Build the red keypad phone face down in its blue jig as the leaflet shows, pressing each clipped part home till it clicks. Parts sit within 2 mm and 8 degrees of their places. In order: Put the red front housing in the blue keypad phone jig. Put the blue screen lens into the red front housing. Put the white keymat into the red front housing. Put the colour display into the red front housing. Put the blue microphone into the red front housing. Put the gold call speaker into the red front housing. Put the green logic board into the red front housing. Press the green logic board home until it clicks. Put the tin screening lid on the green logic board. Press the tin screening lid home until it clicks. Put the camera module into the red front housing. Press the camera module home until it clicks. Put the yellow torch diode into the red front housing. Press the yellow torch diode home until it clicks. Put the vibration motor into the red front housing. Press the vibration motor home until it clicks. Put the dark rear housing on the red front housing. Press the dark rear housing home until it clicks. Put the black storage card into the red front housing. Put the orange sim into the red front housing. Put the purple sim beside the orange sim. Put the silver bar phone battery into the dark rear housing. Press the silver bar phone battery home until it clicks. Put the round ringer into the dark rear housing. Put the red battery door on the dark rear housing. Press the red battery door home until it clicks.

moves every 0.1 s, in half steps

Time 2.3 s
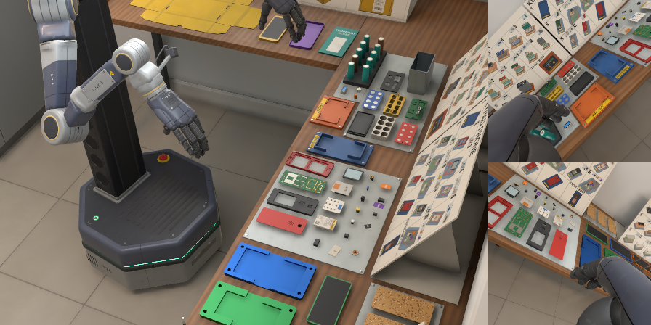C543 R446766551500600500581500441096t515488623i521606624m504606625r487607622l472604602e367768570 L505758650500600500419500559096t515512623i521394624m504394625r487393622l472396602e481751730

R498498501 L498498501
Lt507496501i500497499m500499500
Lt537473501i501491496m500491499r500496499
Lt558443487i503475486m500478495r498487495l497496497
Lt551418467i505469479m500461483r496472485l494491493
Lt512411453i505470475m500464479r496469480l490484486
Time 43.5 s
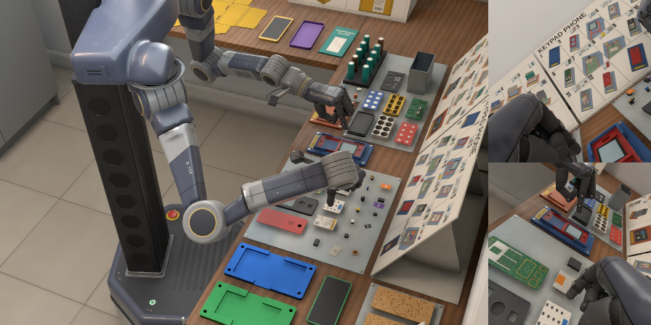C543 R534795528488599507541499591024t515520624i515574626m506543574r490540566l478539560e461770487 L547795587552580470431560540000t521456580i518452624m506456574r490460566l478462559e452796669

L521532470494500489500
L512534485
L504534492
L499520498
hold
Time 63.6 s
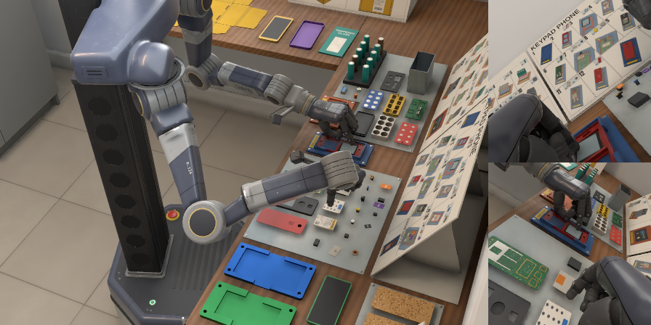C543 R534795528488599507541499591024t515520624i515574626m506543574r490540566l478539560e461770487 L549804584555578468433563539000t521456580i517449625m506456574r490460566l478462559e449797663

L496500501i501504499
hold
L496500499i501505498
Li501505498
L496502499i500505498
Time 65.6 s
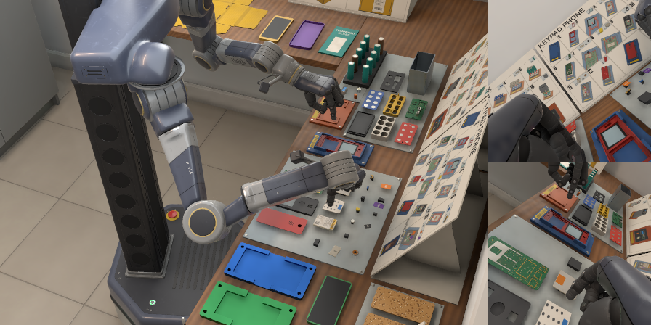C543 R534795528488599507541499591024t515520624i515574626m506543574r490540566l478539560e461770487 L538790598543586475426550544000t521456580i517453624m506456574r490460566l478462559e453792679

L452456571511502521500e517462562
L455458566511502520500
L459464560510502518500
L466470549510502516500
L475478534508502510500
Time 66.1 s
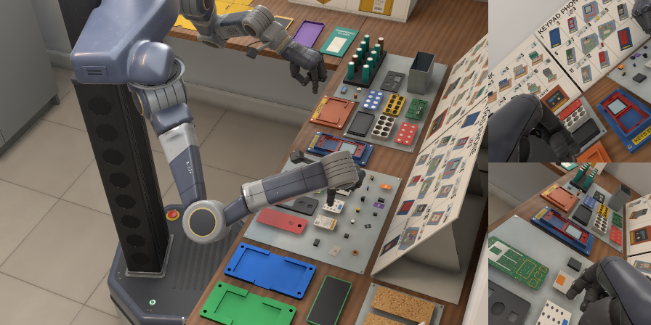C543 R534795528488599507541499591024t515520624i515574626m506543574r490540566l478539560e461770487 L527781614529594482420534549000t521456580i517452624m506456574r490460566l478462559e457782693

L487488517
L496496506501500502500
hold
hold
hold
hold
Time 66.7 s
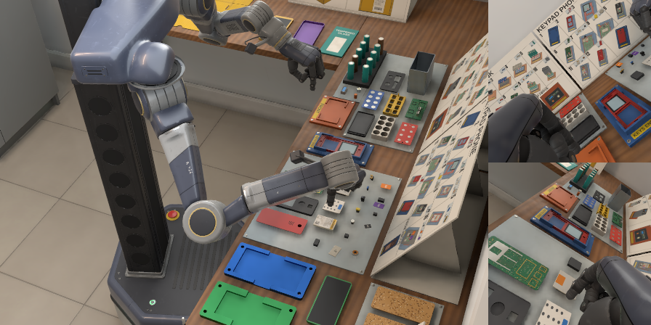C543 R534795528488599507541499591024t515520624i515574626m506543574r490540566l478539560e461770487 L526780615527595483419532550000t521456580i517452624m506456574r490460566l478462559e457781695

L508508487498500494500
L521516470495498491500
L536526452491498486500
L547536438487498481500
L552540428486498477500
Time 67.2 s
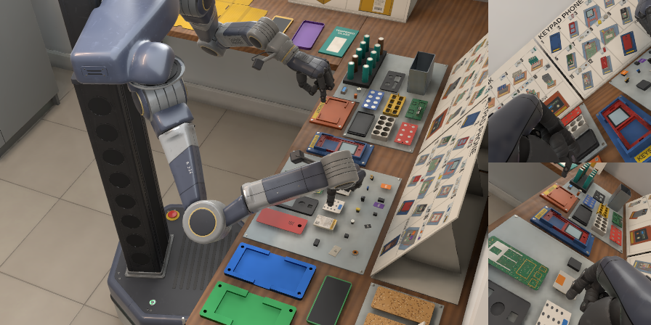C543 R534795528488599507541499591024t515520624i515574626m506543574r490540566l478539560e461770487 L534786605536591478422542546000t521456580i517452624m506456574r490460566l478462559e456787686

L552540423485498475500
L549540426485498475500
L545538434488498477500
L532536451490500484500
L519534468494500489500
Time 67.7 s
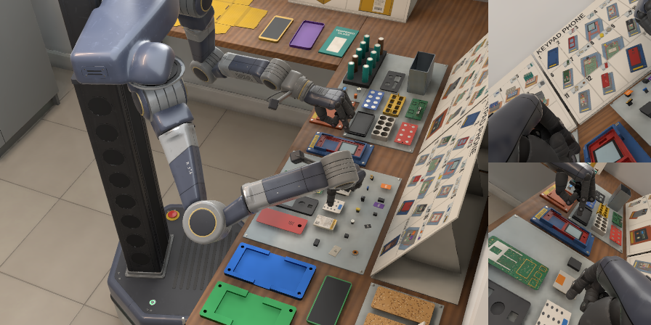C543 R534795528488599507541499591024t515520624i515574626m506543574r490540566l478539560e461770487 L547796586553579469432561540000t521456580i517452624m506456574r490460566l478462559e452796667

L509534484
L504532492
L502520499
hold
hold
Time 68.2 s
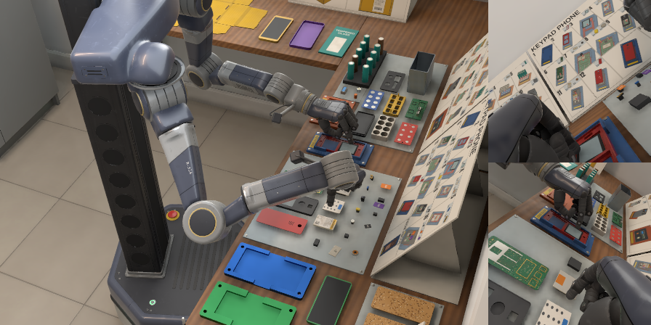C543 R534795528488599507541499591024t515520624i515574626m506543574r490540566l478539560e461770487 L549803584555578469433563539000t521456580i517452624m506456574r490460566l478462559e449797664

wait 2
L499502503
L499506503
hold
Li499497501
L496500501
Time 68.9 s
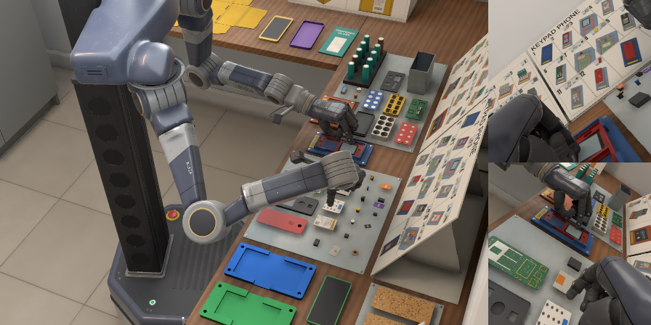C543 R534795528488599507541499591024t515520624i515574626m506543574r490540566l478539560e461770487 L549803584555578469433563539000t521456580i517451625m506456574r490460566l478462559e449797664

hold
hold
L498500501
L498502501i500499501
hold
hold
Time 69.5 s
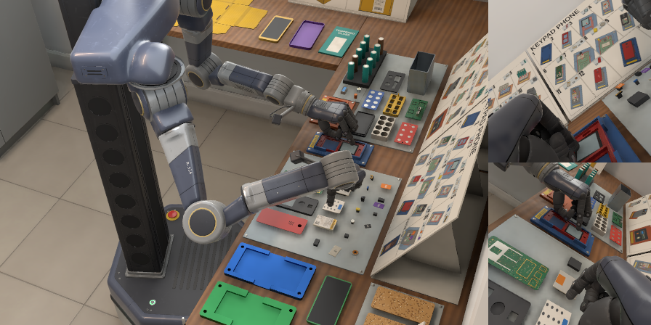C543 R534795528488599507541499591024t515520624i515574626m506543574r490540566l478539560e461770487 L549804584555578469433563539000t521456580i517448626m506456574r490460566l478462559e449797664

Li501505498
Li501506498
hold
Li500502499
L496502501
hold
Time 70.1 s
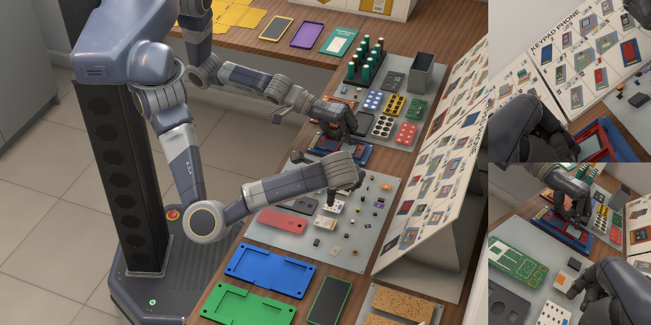C543 R534795528488599507541499591024t515520624i515574626m506543574r490540566l478539560e461770487 L549804584555577468433563539000t521456580i517453624m506456574r490460566l478462559e449797664

L496502499
L496502499
L496504499
L496504499
L493504498i500499500
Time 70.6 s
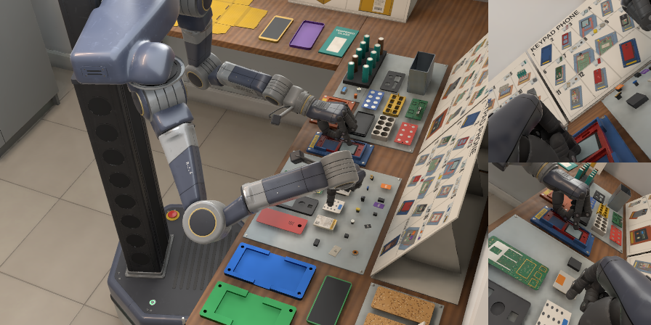C543 R534795528488599507541499591024t515520624i515574626m506543574r490540566l478539560e461770487 L549804583555577469433563539000t521456580i517453624m506456574r490460566l478462559e448797663

hold
hold
hold
L495486504
L491468511
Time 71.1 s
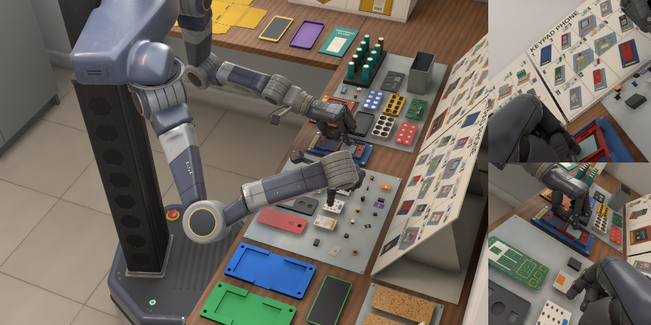C543 R534795528488599507541499591024t515520624i515574626m506543574r490540566l478539560e461770487 L548803583555578469433563539000t521456580i518454624m506456574r490460566l478462559e448797664

L482456527502500506500
L471454546506500513500
L459454560510502518500
L454456569511502520500
L452456571511502521500e519464568
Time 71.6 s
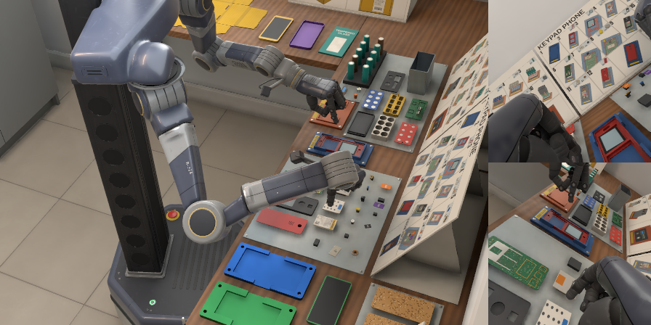C543 R534795528488599507541499591024t515520624i515574626m506543574r490540566l478539560e461770487 L539791596545585473427552543000t521456580i518455624m506456574r490460566l478462559e454791680

L452456571513502521500
L453460567513502519500
L459464560511502520500
L467470547510502516500
L475478534506502511500
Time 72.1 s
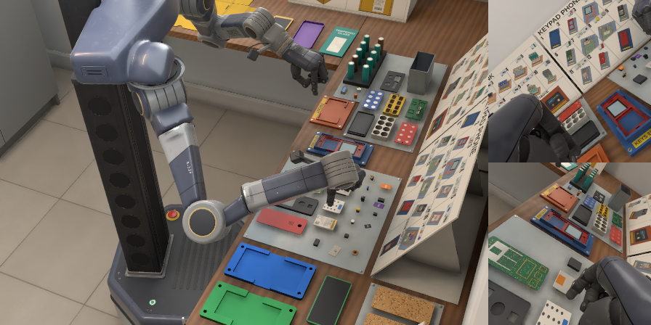C543 R534795528488599507541499591024t515520624i515574626m506543574r490540566l478539560e461770487 L528781613529594482420534549000t521456580i518455624m506456574r490460566l478462559e457782694

L487488517504500505500
L496496506
hold
hold
hold
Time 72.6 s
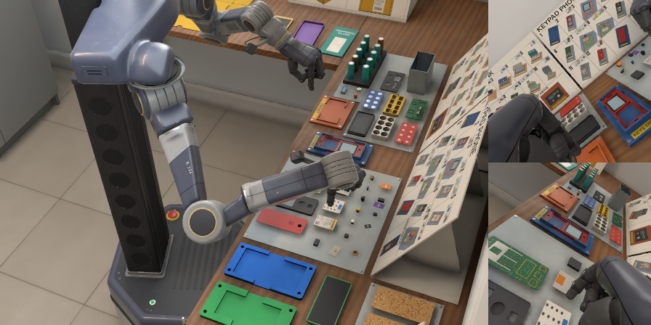C543 R534795528488599507541499591024t515520624i515574626m506543574r490540566l478539560e461770487 L526780615527595484419532550000t521456580i518455624m506456574r490460566l478462559e458780695

L510508486496500495500
L523516469492500490500
L536526452491498486500
L547534438489498480500
L552540428486498477500
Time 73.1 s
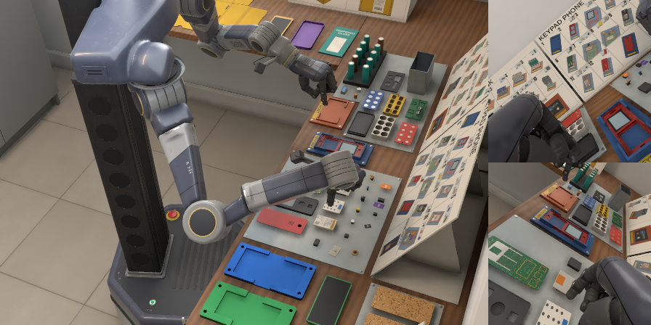C543 R534795528488599507541499591024t515520624i515574626m506543574r490540566l478539560e461770487 L536787603538589477423545546000t521456580i518455624m506456574r490460566l478462559e457787687

L555542424485498475500
L551540426485498475500
L545538434486498477500
L535536452490498484500
L521534470494500489500
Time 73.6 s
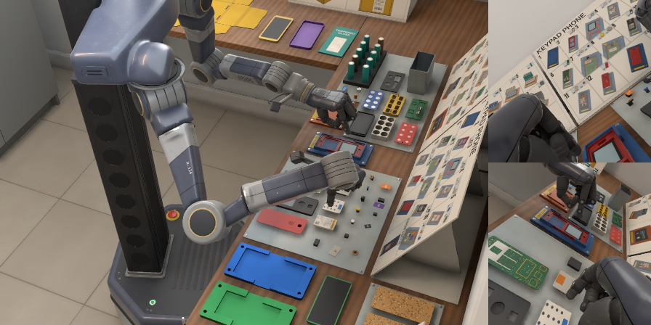C543 R534795528488599507541499591024t515520624i515574626m506543574r490540566l478539560e461770487 L549797586553579469432562539000t521456580i518455624m506456574r490460566l478462559e452796667

L509534484
L504532492
L500520500
L498506501
hold
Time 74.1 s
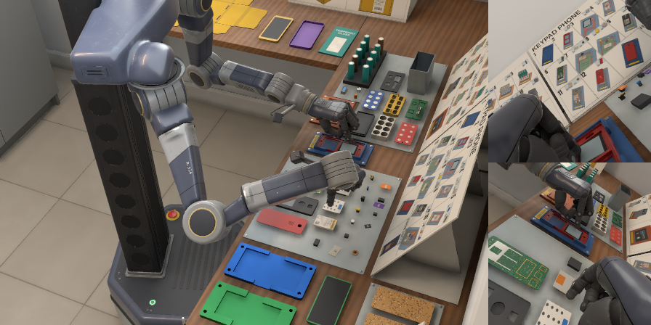C543 R534795528488599507541499591024t515520624i515574626m506543574r490540566l478539560e461770487 L550803584555577468433563539000t521456580i518455624m506456574r490460566l478462559e449797664

hold
L498500501
L495502497
L495502497
L497502497
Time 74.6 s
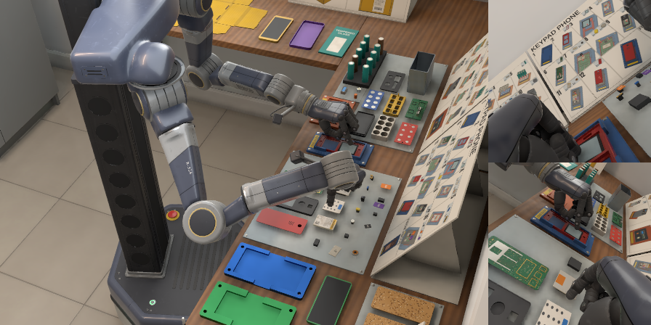C543 R534795528488599507541499591024t515520624i515574626m506543574r490540566l478539560e461770487 L550803583555577468433563539000t521456580i518455624m506456574r490460566l478462559e449797663

L496502495
L494500496
L494500496
L494500496
L494500496i499497501
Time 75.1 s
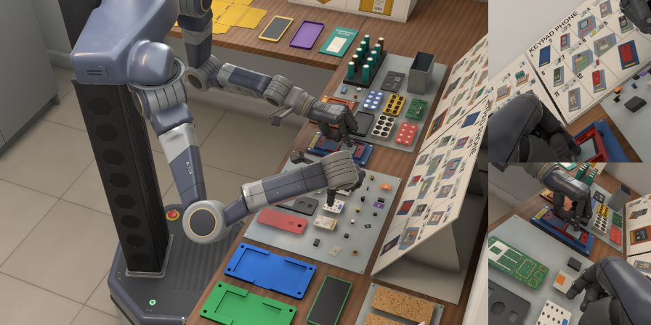C543 R534795528488599507541499591024t515520624i515574626m506543574r490540566l478539560e461770487 L549803581555577468433563539000t521456580i518454624m506456574r490460566l478462559e448798661

L494500496
L496500495
L497500497i499497501
L494498496
L495498497
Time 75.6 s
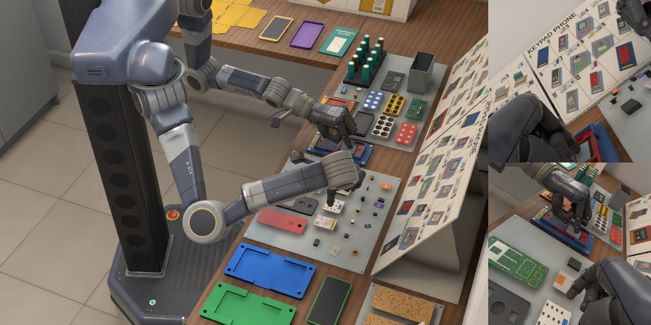C543 R534795528488599507541499591024t515520624i515574626m506543574r490540566l478539560e461770487 L548803580555577468433563539000t521456580i517451625m506456574r490460566l478462559e448798660

hold
Li500501500
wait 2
L498494507
L500492513
L502494518
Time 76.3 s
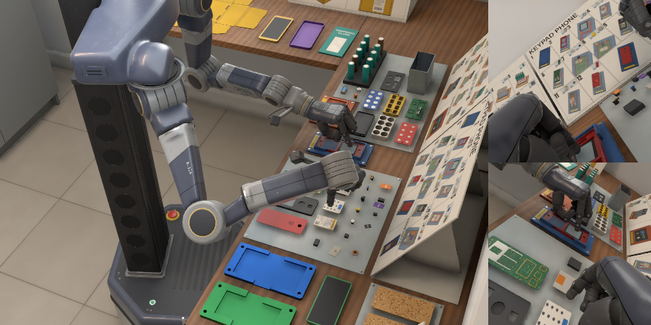C543 R534795528488599507541499591024t515520624i515574626m506543574r490540566l478539560e461770487 L548802581555577468433563539000t521456580i517452625m506456574r490460566l478462559e448798661

L501498521
L499502517
L499506509
L497506505
hold
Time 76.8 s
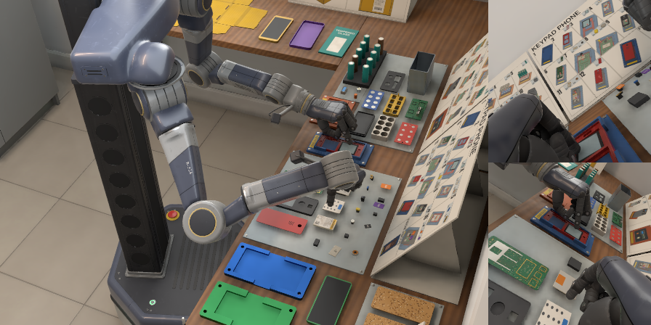C543 R534795528488599507541499591024t515520624i515574626m506543574r490540566l478539560e461770487 L548803584555577468433563539000t521456580i517451625m506456574r490460566l478462559e449797665

Li500501500
hold
hold
L497498499
L497500497
L496500495
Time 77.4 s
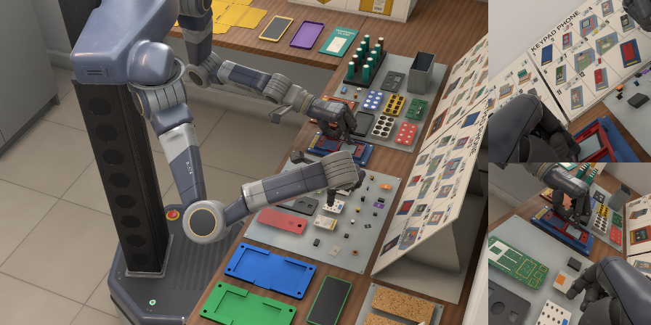C543 R534795528488599507541499591024t515520624i515574626m506543574r490540566l478539560e461770487 L548803584555577468433563539000t521456580i517453624m506456574r490460566l478462559e449797665

L494500496
L495500497
L497498497
hold
hold
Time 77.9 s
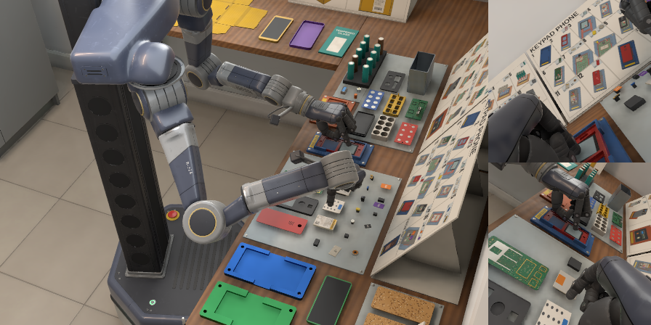C543 R534795528488599507541499591024t515520624i515574626m506543574r490540566l478539560e461770487 L548803582555577468433563539000t521456580i517453624m506456574r490460566l478462559e448797663

hold
L496500499i500499500
L495500497
L496500495i500498501
L496500495
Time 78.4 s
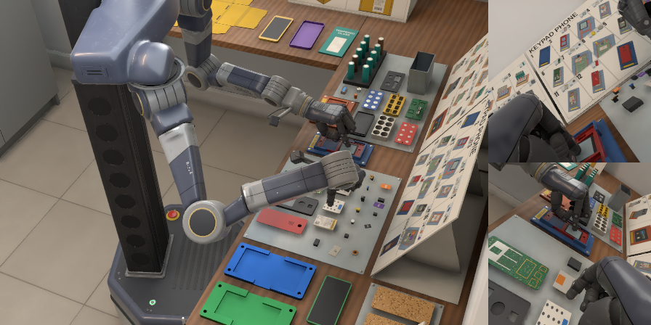C543 R534795528488599507541499591024t515520624i515574626m506543574r490540566l478539560e461770487 L547803581555577468433563539000t521456580i518454624m506456574r490460566l478462559e448797663

L494498496
L495498497i499498501
Li500499500
L498500501
hold
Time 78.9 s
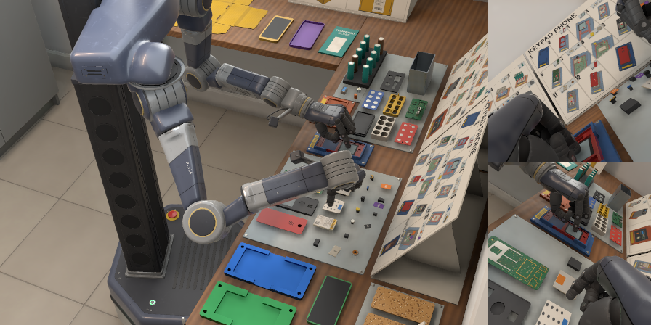C543 R534795528488599507541499591024t515520624i515574626m506543574r490540566l478539560e461770487 L547803581555577468433563539000t521456580i518452624m506456574r490460566l478462559e448798662

hold
L496480506
L492462513501500502500i500501500
L481456532504500507500
L471458550506500513500
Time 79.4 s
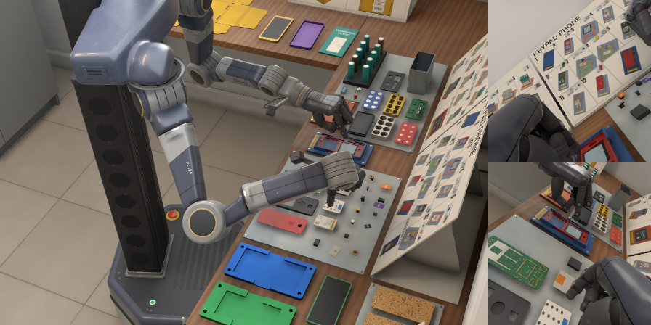C543 R534795528488599507541499591024t515520624i515574626m506543574r490540566l478539560e461770487 L544796585552580470431560540000t521456580i517452625m506456574r490460566l478462559e450797666

L461458566510500518500
R500498506 L455458574511502520500
R503498520 L454458577511502521500
R508498537498500501500e518494502 L454460575513502521500
R515498563 L456462570513502519500
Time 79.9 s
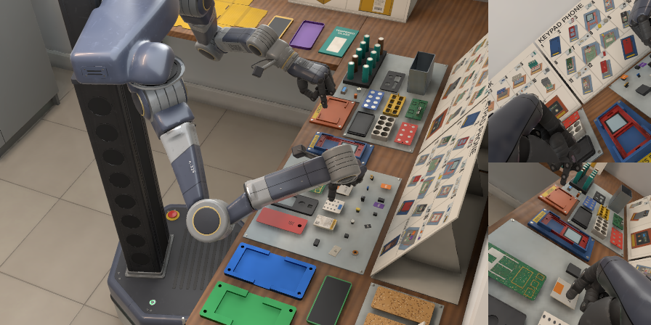C543 R535795534487599506541500591024t515520624i515574626m506543574r490540566l478539560e463770488 L532785605537591478422543547000t521456580i518452624m506456574r490460566l478462559e456788686

R521498581496500501500 L460464564510502518500
R523498593 L469472551510502516500
R525498599496500499500 L479480537506500511500
R526498601e560484533 L487490519504500505500
R525498599498500501500
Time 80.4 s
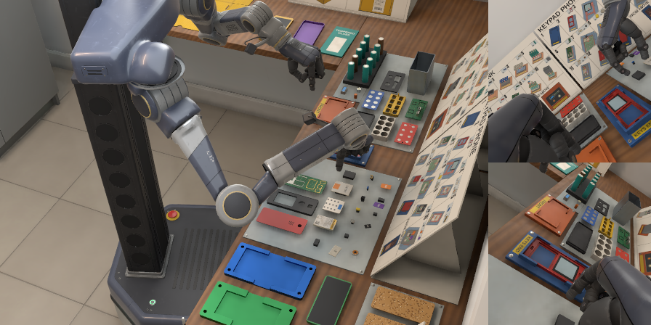C543 R542795560486599503541503591024t515520624i515574626m506543574r490540566l478539560e477767495 L526780615528595484419532549000t521456580i518452624m506456574r490460566l478462559e457781695

R524498591498500501500
R521500580498500501500
R514506559
R508514537
R505522520
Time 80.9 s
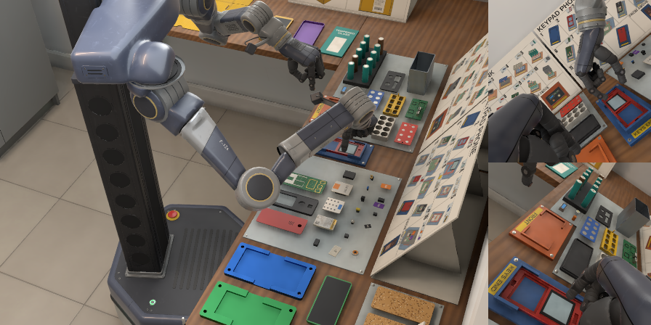C543 R547797577485599501541505591024t515520624i515574626m506543574r490540566l478539560e488765505 L526780615527595484419532550000t521456580i518452624m506456574r490460566l478462559e457781695

R501524510
R499516504
hold
R497500499
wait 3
R497498499
hold
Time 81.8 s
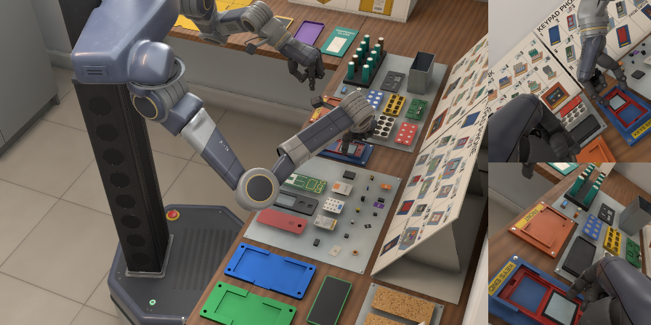C543 R547800577485599502541505591024t515520624i515574626m506543574r490540566l478539560e487767506 L526780615527595484419532549000t521456580i518452624m506456574r490460566l478462559e457781695

hold
hold
R498502501
R500506500
R500506500e504494499
R498504501
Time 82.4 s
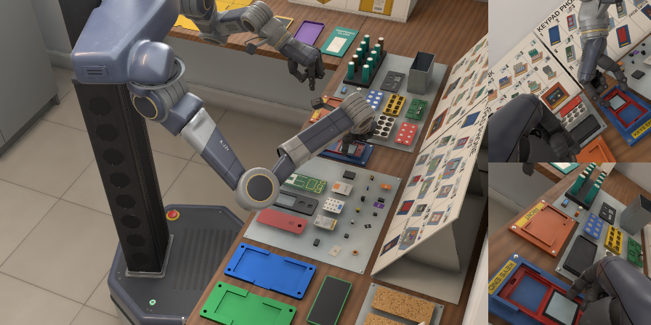C543 R547801577485599502541505591024t515520624i515574626m506543574r490540566l478539560e487767506 L526780615527595484419532550000t521456580i518452624m506456574r490460566l478462559e457780695

R497502499
hold
hold
hold
R498500501498500501500
hold
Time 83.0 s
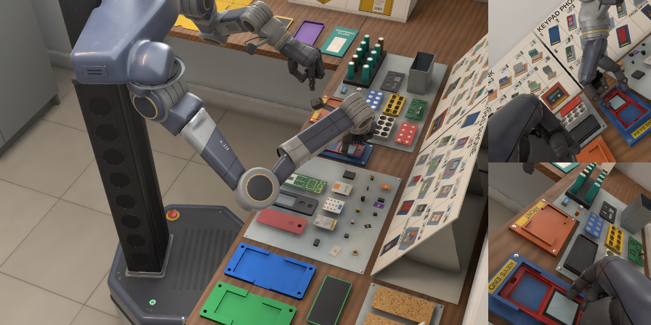C543 R547802577485599501541505591024t515520624i515574626m506543574r490540566l478539560e487766506 L526780615527595484419532549000t521456580i518452624m506456574r490460566l478462559e457780695

hold
R499500498
hold
R498502501
hold
Ri500501499
R497500499
hold
R497500499
hold
R497500497i500500501
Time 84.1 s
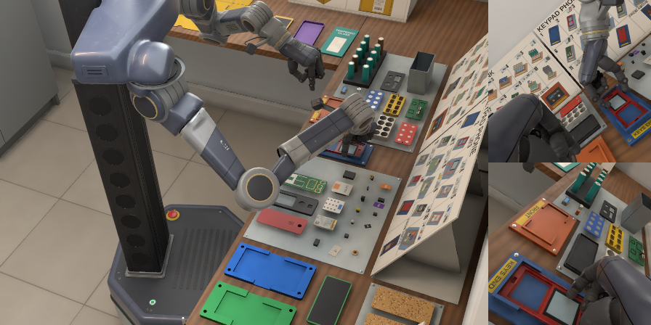C543 R547802577485599501541505591024t515520624i515575625m506543574r490540566l478539560e487766506 L526780615527595484419532549000t521456580i518452624m506456574r490460566l478462559e457780695

hold
R497500497
R497500497
R497500497500500500500
hold
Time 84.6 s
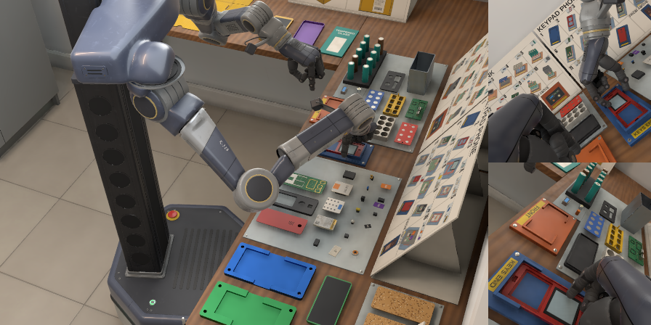C543 R547802577485599501541505591025t515520624i515576626m506543574r490540566l478539560e487767505 L526780615527595484419532549000t521456580i518452624m506456574r490460566l478462559e457780695

Ri500498500
hold
R497498499
R496482493i500498499
R494466483
R486470452502500499500i500500499
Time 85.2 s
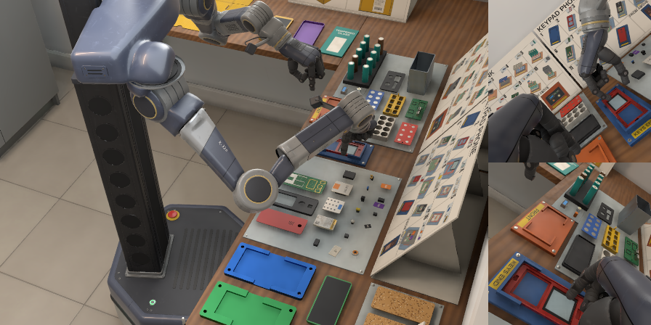C543 R546798574485599501541505591024t515520624i515573625m506543574r490540566l478539560e487766504 L526780615527595484419532549000t521456580i518452624m506456574r490460566l478462559e457780695

R477484419504500499500i500501500
R471492402504500499500e444512453 L497498499
R470494398504500499500e445508455
R470496398e445508462
R470496400502500499500e447506467
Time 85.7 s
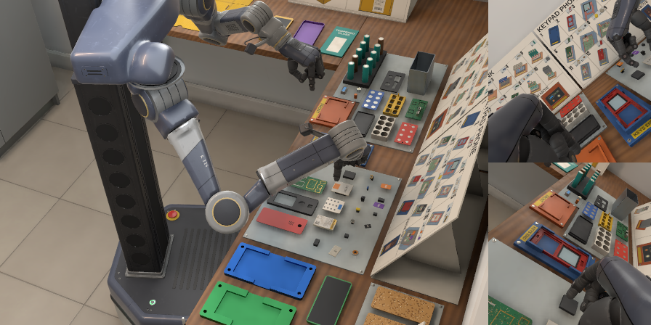C543 R539796547487599505541501591024t515520624i515574625m506543574r490540566l478539560e472769493 L526780615527595484419532550000t521456580i518452624m506456574r490460566l478462559e457781695

R472494404502500499500e452502472
R474496412502500499500e458500476
R481496431502500499500
R486498452
R492498477
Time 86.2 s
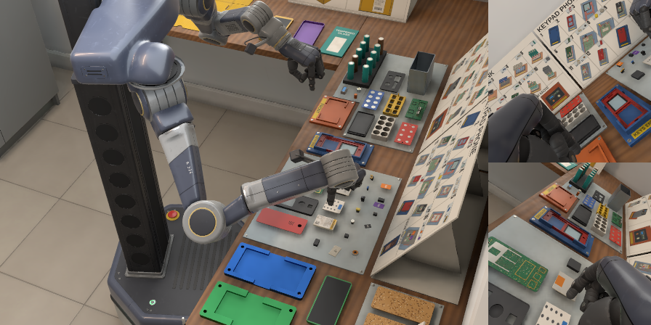C543 R534795528488599507542499591024t515520624i515574625m506543574r490540566l478539560e461769487 L526780615527595484419532550000t521456580i518452624m506456574r490460566l478462559e457780695

R496498493
hold
R498498501500500500500
R501502502
R500512500
R500524500
